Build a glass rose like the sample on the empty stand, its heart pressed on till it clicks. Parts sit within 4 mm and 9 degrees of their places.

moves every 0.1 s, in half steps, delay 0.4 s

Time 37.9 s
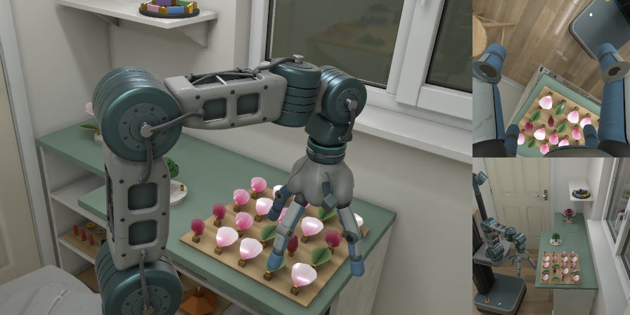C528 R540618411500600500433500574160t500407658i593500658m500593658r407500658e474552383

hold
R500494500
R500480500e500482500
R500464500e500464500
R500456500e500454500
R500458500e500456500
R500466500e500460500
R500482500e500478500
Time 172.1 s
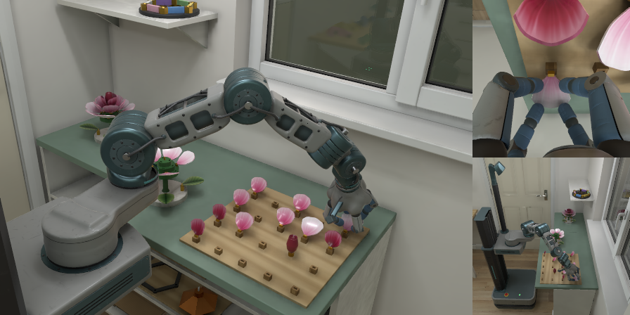C528 R586675509527589537479468592035t500474658i527500657m500528658r473500657e510578475

Rt500523488i468500481m500466481r533500482
Rt500525486i465500478m500463478r536500479
hold
hold
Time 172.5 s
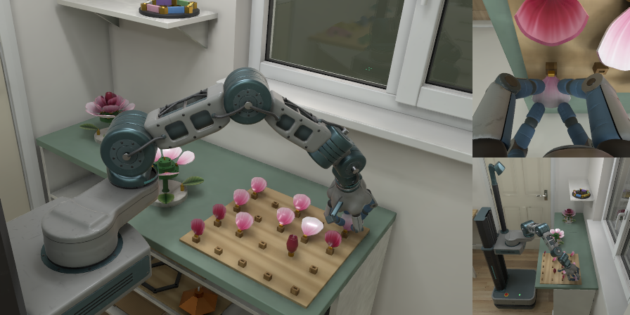C528 R586675509527589537479468592034t500474658i526500658m500528658r473500657e510578475

hold
R500500500502500499500
R499496498505500497500e491500494
R498492497507500495500e490502493
R496492498507500495500
R499492498
R499492498502500499500
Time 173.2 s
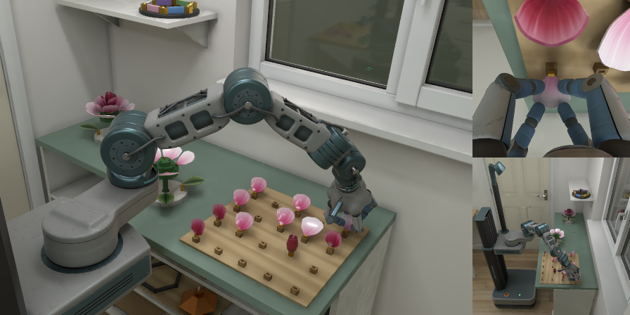C528 R586675509528588539479466592034t500474658i526500658m500528658r473500657e510578474

R500486500
R498480501
R500480500
R500484500
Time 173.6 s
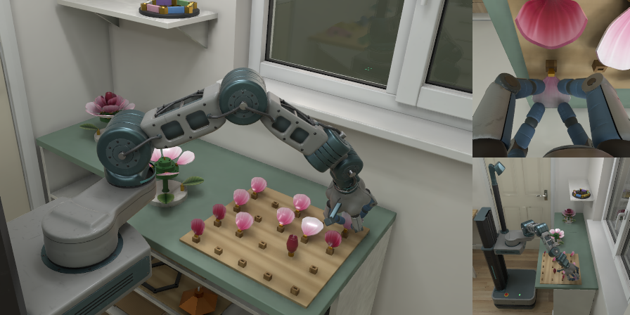C528 R586673509530586541478464591034t500474658i526500658m500528658r473500657e508578473

hold
R500498500
hold
hold
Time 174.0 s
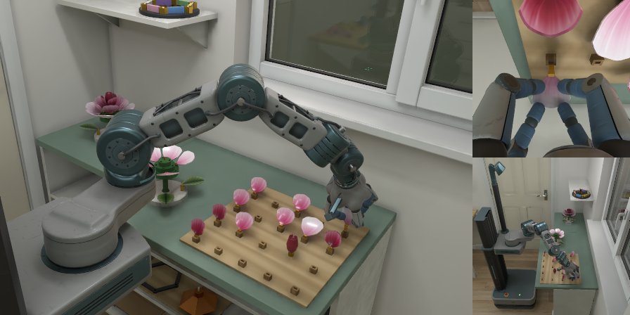C528 R586669509530586541478464591034t500474658i526500658m500528658r473500657e507576473

R500490500
R500478500
R497464500
R497454500
R494450502498500501500
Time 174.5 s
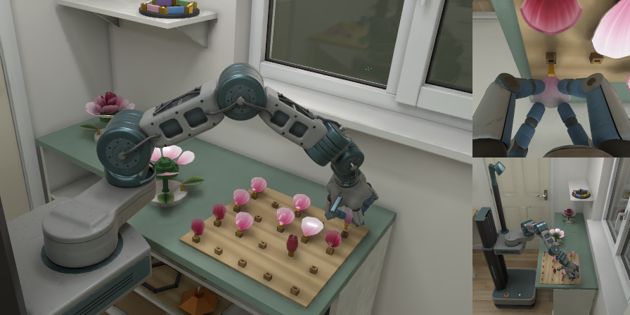C528 R586669509530586541478464591034t500474658i526500658m500528658r473500657e507576473

R489452505497502502500
R481460508498502504500
R477466509496504505500
R473472507495504503500
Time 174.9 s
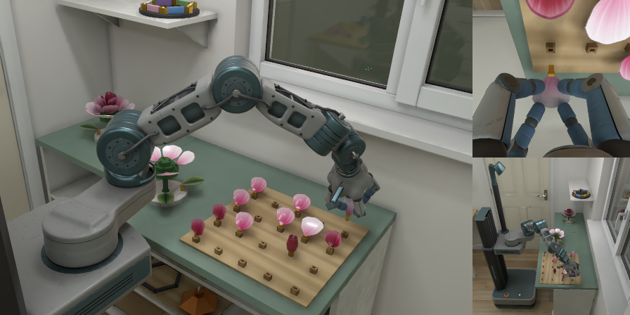C528 R585659509530586541478464591034t500474658i526500658m500528658r473500657e504570473

R467478512493504505500
R464484511493506505500
R462488512493508505500
R459488512495510503500
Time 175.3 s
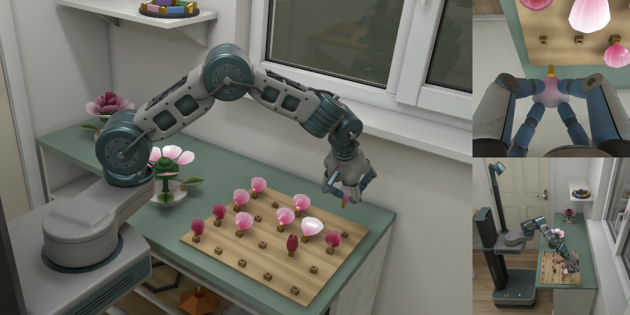C528 R580652510528588538481466592034t500474658i526500658m500528658r473500657e498565475

R458488513495510503500
R457490511493510505500
R457490511493512505500
R457490511493514505500
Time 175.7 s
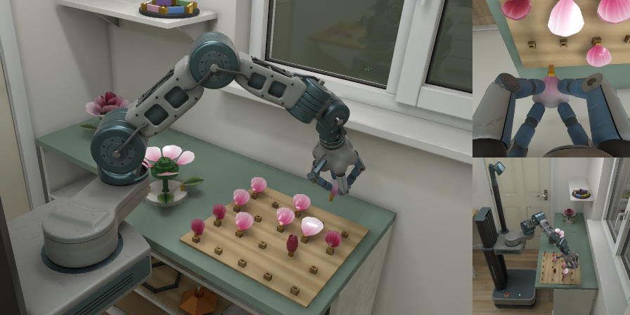C528 R573649513528590533487469594034t500474658i526500658m500528658r473500657e493562478

R457490511495516503500
R457490511495516503500
R455488510495518503500
R455490510495520503500
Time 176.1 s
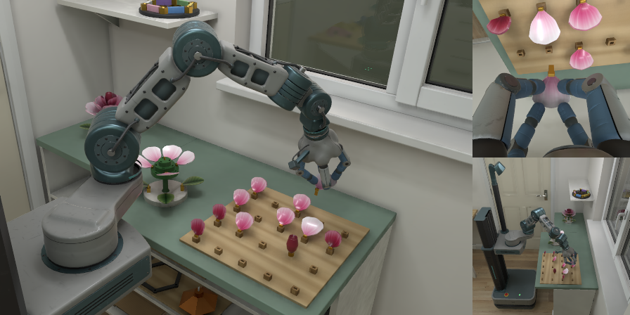C528 R563646515528592527497473596034t500474658i526500658m500528658r473500657e481556483

R455490510495520503500
R455490510495520503500
R455490510497522502500
R455492510497522502500
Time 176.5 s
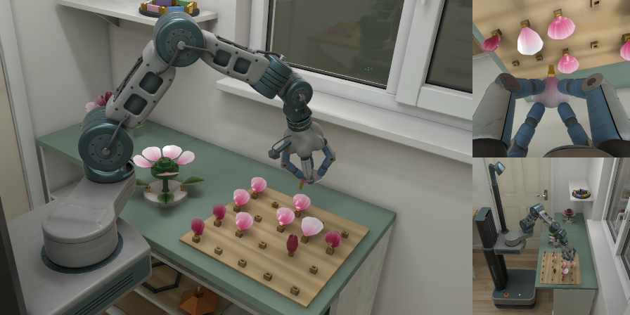C528 R555644517529593521509476597034t500474658i526500658m500528658r473500657e474554485

R454492508497522502500
R453492509497524502500
R453490509498524501500
R453492509497524500500
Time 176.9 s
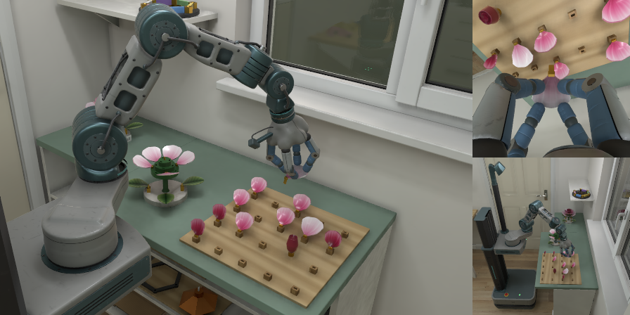C528 R544642519530594513526479594034t500474658i526500658m500528658r473500657e463550488

R451492508497524500500
R449492512500524500500
R449492512500526500500
R448494510499526498500
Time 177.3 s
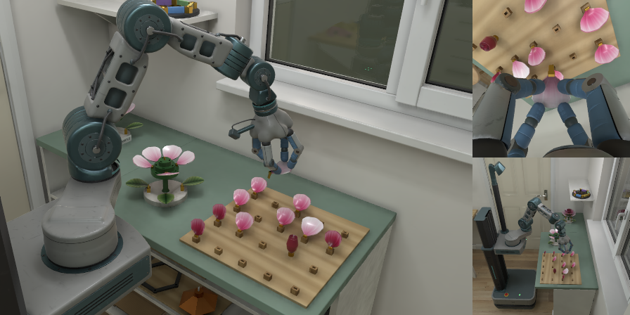C528 R534641521531595506543480588034t500474658i526500658m500528658r473500657e454548490

R449494512499524498500
R449494512499524498500
R448496513500524497500e460504506
R447496516500522497500
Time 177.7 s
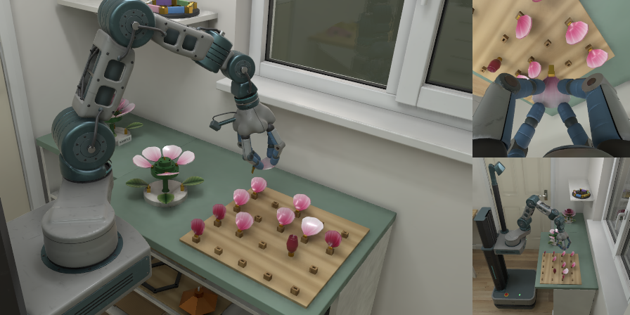C528 R523639523533595500558480579034t500474657i526500658m500528658r473500657e445547491

R447496516499522496500
R450496516499522496500
R448498517499520496500
R447498518499518496500
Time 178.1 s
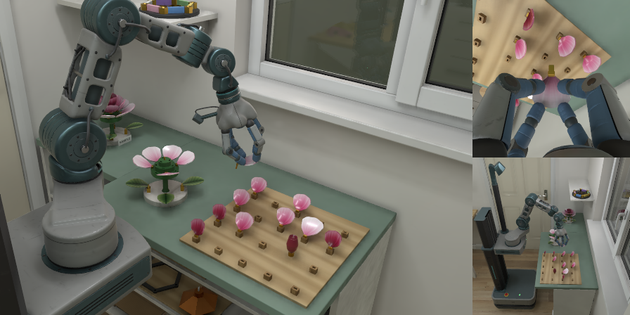C528 R512638526534594495571478567034t500474658i526500658m500528658r473500657e437547492

R448498517499518496500
R450500519499516496500
R446500521498514494500
R446500521500512493500
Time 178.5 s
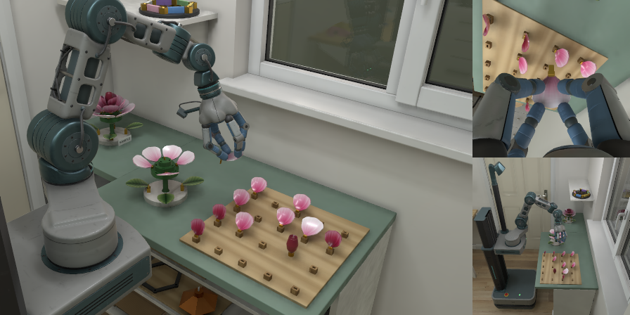C528 R501637529536593490579475556034t500474657i526500658m500528658r473500657e430547493

R447500523500510493500
R451500521498508494500
R451500521498508494500
R451500521498506494500
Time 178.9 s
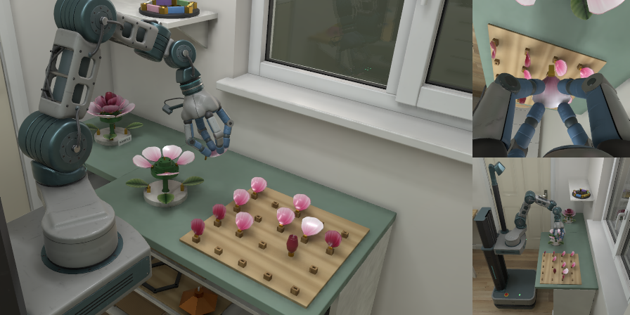C528 R490637534539591485584472547034t500474657i526500658m500528658r473500657e424547496

R454502518498504494500
R458510517498504494500
R461516518501502494500
R466524517499500496500
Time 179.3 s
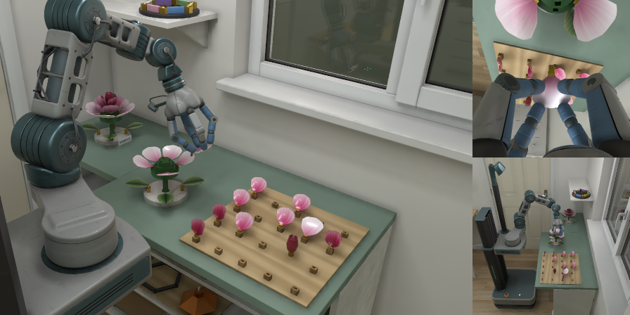C528 R480637538542589482585469543034t500474657i526500658m500528658r473500657e420548498

R475534513499500496500
R487544509
R492548503
R499538498
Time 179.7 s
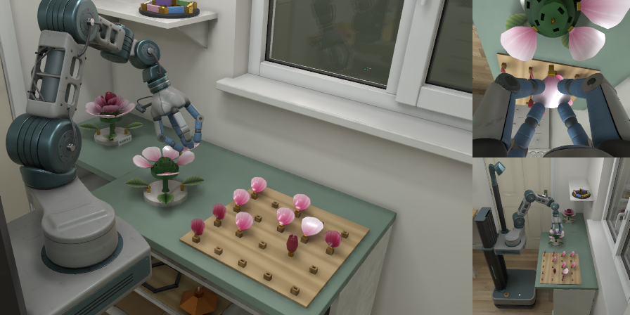C528 R471640542546587481584465541034t500474657i526500658m500528658r473500657e414551502

R500526500
R500512500
Re494506499
hold
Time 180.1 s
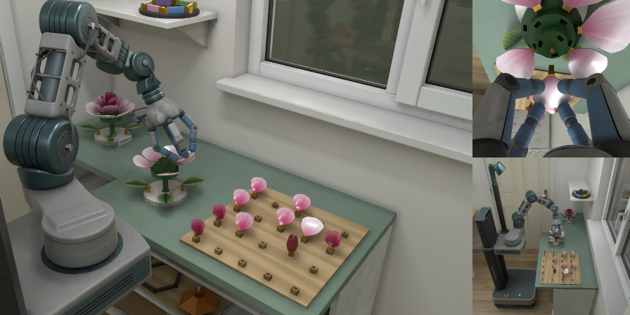C528 R469649543547586481584464541034t500474657i526500658m500528658r473500657e414554506

hold
hold
R498506501
R495510503
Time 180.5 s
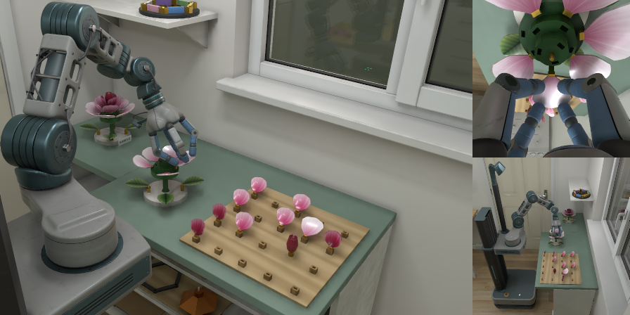C528 R469651543547586481584464541034t500474657i526500658m500528658r473500657e413555506

R495510503
R498506501
R500506500
R502506499
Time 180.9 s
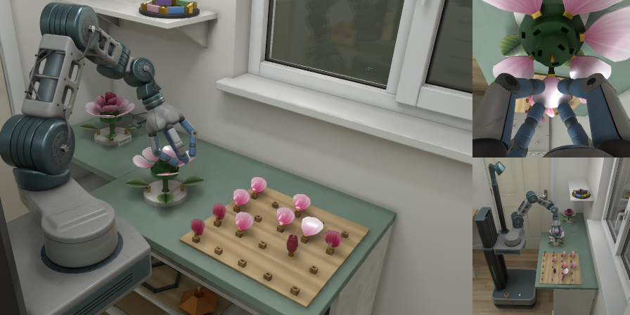C528 R468652543547586481584464541034t500474657i526500658m500528658r473500657e413555506

hold
hold
R500496500
R502490499
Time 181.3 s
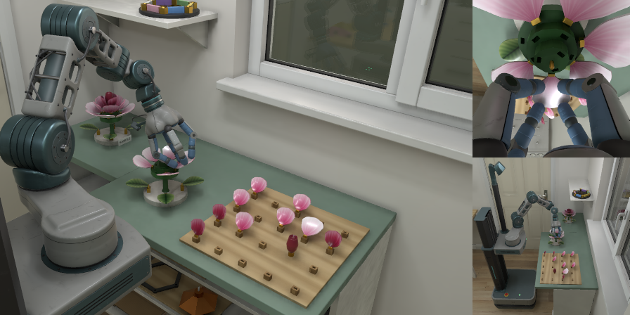C528 R468653544547586481584464541034t500474657i526500658m500528658r473500657e413556507

R503484498
R505486497
R503492498
R502496499
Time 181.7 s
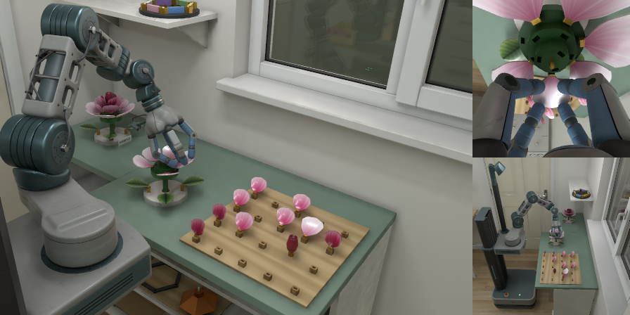C528 R468652544547586481584464541034t500474657i526500658m500528658r473500657e413555507

hold
hold
hold
R497508502
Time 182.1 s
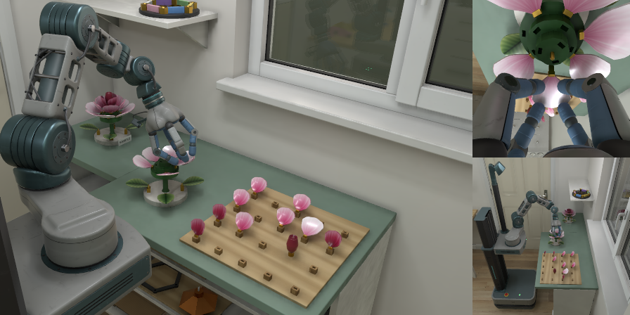C528 R469650543547586481584464541034t500474657i526500658m500528658r473500657e413554506

R495514503
R495514503
R498508501
R500506500
R502506499
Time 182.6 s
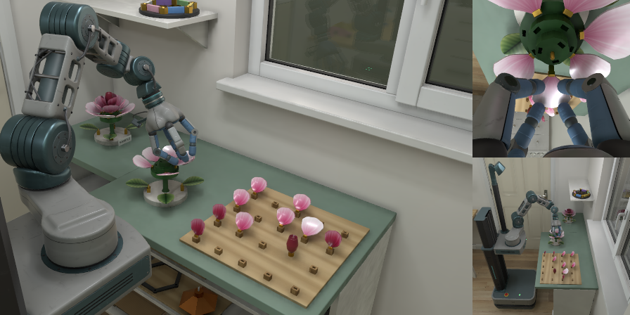C528 R468651543547586481584464541034t500474657i526500658m500528658r473500657e413555506

hold
hold
R502496499
R502490499
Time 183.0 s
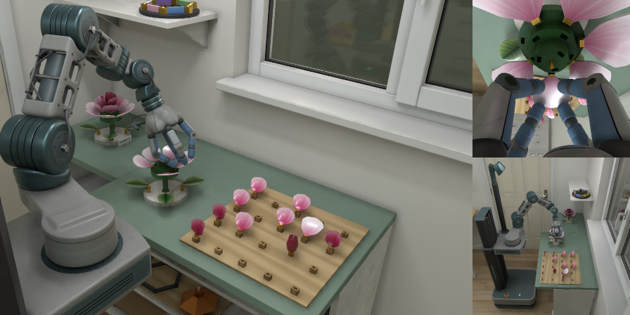C528 R468653544547586481584464541034t500474657i526500658m500528658r473500657e413556507

R503484498
R505484497500500497500
hold
hold
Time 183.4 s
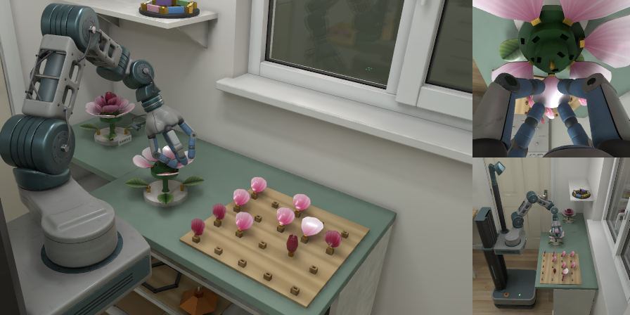C528 R468653544546586481584464541034t500474657i526500658m500528658r473500657e413555507

hold
R497506502
R495514503498500501500
R497514502
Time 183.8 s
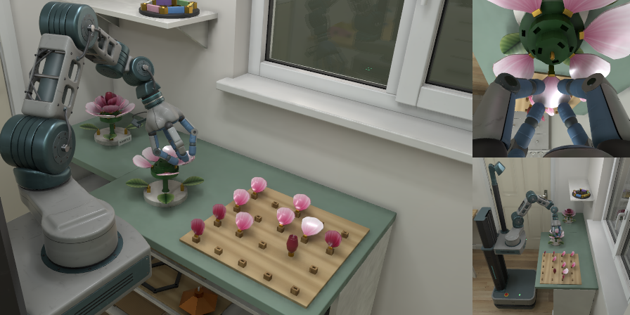C528 R469650543547586481583463541034t500474657i526500658m500528658r473500657e413554506

R500508500
R499506498
R500506500
hold
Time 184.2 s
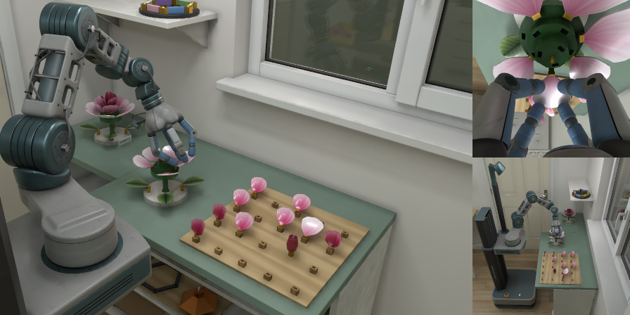C528 R468652544547586480583464542034t500474657i526500658m500528658r473500657e413556507

hold
hold
R499504498
R499510498503498500500
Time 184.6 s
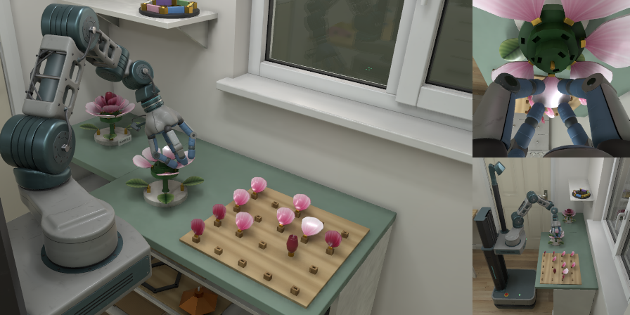C528 R468653543547586480583464542034t500474657i526500658m500528658r473500657e413556507

R499512498
R499510498501500502500
R500508500
R500506500500500503500
hold
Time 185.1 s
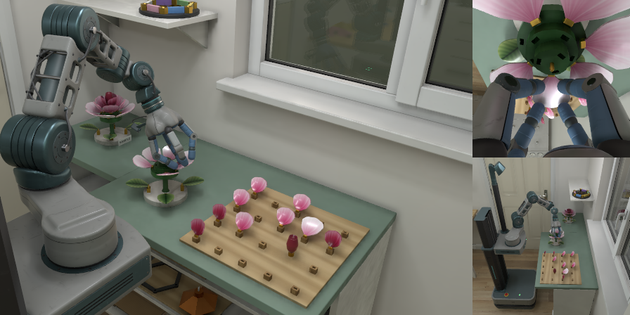C528 R468655543547586482583463542034t500474657i526500658m500528658r473500657e413556507

R497500500501500502500
R497500500
hold
Rt500525487r535500479
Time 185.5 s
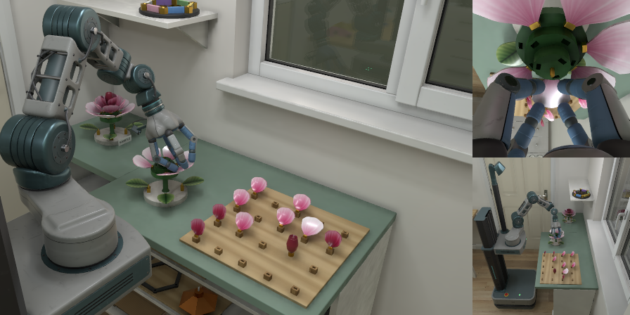C528 R468656543546587482584464541034t500474657i526500658m500528658r473500657e414556508

Rt500518491i473500485m500472485r527500486
Rt500505497i490500495m500489495r511500495
Rt500496500i503500500m500501500r498500500
Rt500495500i505500500m500503500r497500500
Rt500494501i506500500m500504500r496500500
Rt500497501i504500500m500503500r497500500
R503500500i501500500m500501500r499500500
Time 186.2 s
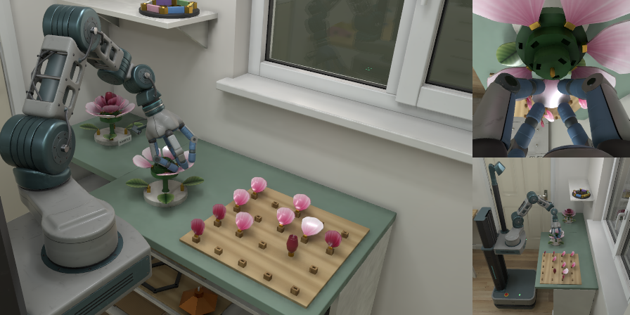C528 R468656543546587482584464541034t500474657i526500658m500528658r473500657e414556507

hold
R496492501
R490480503
R483460507
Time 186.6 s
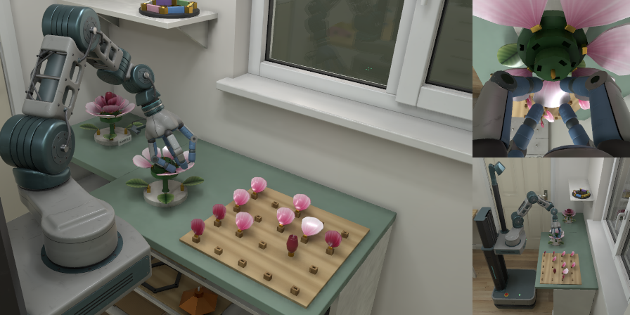C528 R468656543546587482584464541043t500470657i531500657m500531658r469500657e414556507

R480444507
R485430506
R491426504t500502500i499500500m500498500
R497442502r501500500
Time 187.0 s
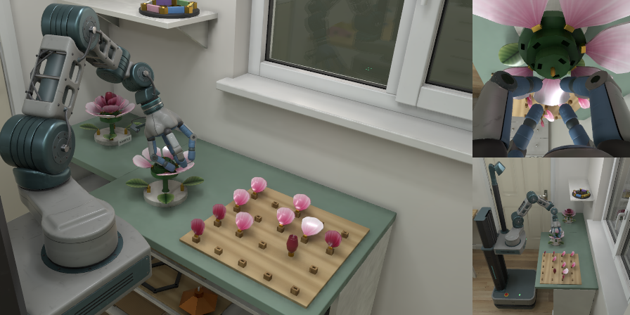C528 R467653544546587482584464541043t500469658i531500658m500531658r469500657e412555506

R498464501m500499500
R500484500
hold
hold
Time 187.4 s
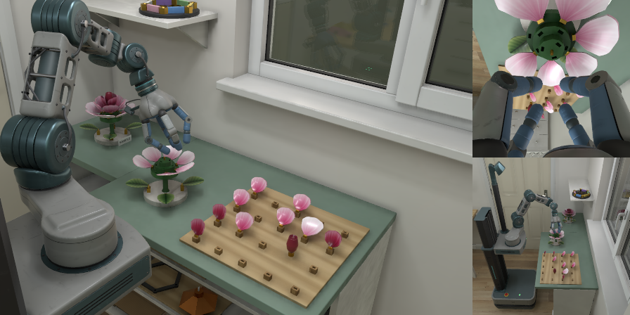C528 R464639545546587483584464541041t500470658i530500657m500530658r469500657e410550501

hold
R502500499
R507502500498498501500
R520504503497494502500
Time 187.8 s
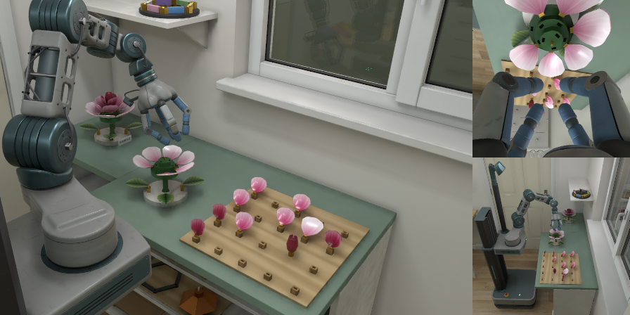C528 R463636545546587482584464541040t500471658i530500657m500530658r470500657e410550501

R535508504495488503500
R548512505493484505500
R561518503492482506500
R573522502491478509500e553498512
R583524499491472509500e565494508
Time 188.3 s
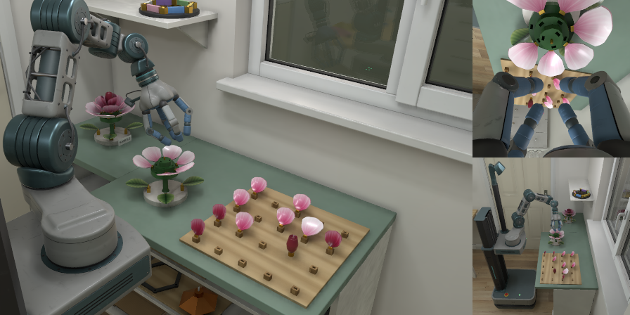C528 R465636545546587482583465543040t500471658i530500657m500530658r470500657e411550502

R593526495491468511500e572494505
R598530489491466511500e580496505
R603534483492464513500e588494499
R606536476493462515500e593494492
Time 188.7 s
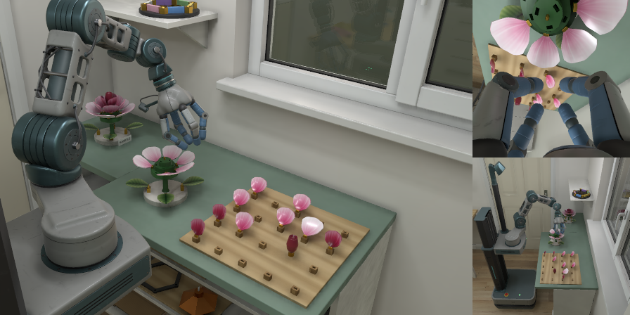C528 R480640546544588483577473558040t500471658i530500657m500530658r470500657e423550505

R607536468496462515500e597496485
R605536462498460514500e599496473
R602536454502458513500e600496465
R596534446504460512500e599494456
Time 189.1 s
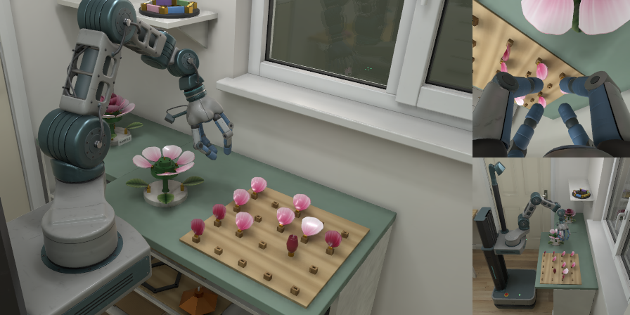C528 R501647543539591487561484578040t500471658i530500657m500530658r470500657e442550505

R589530439507462510500e596494449
R582528436509462509500e590496440
R574524435512464506500e584496435
R565518433512468503500e576496431
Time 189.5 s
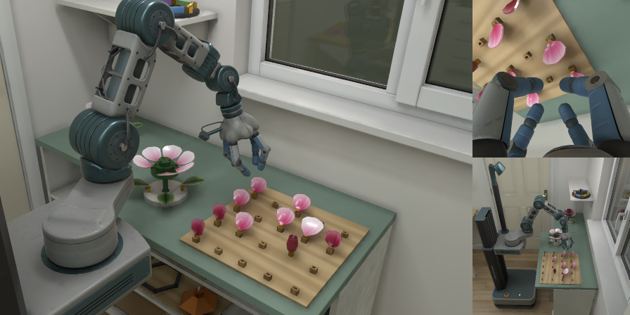C528 R523655535532595497537491593040t500471658i530500657m500530658r470500657e463549498

R555512433514470502500e566496428
R548508436514474500500e558496426
R542504438515478497500e550496430
R535502443514480495500e541496434
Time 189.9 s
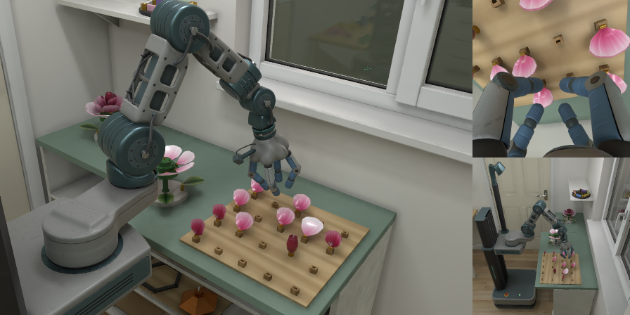C528 R540661522527596510511486598040t500471658i530500657m500530658r470500657e481548485

R527500449514482495500e535498438
R522496455513486493500e526498444
R519494462510490493500e519498452
R512496469508492494500e515500462
